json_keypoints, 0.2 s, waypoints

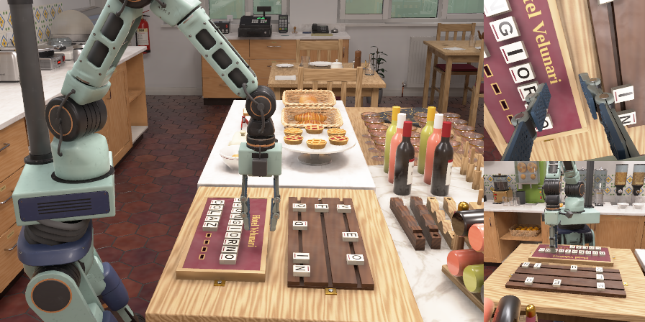R 428 -193 77, -1 0 -100, 95 -30 -1, 47. Base. Camera 131 -1329 629, 21 92 -33, 97 -22 -1
{"arm": {"points": [428.6, -192.9, 197.5, 395.8, -182.5, 77.7, 459.7, -202.5, 77.2]}, "base": [0.0, 0.0, 0.000]}

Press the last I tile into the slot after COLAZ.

{"arm": {"points": [463.1, -233.3, 195.6, 431.0, -223.6, 75.6, 494.8, -243.6, 75.6]}}
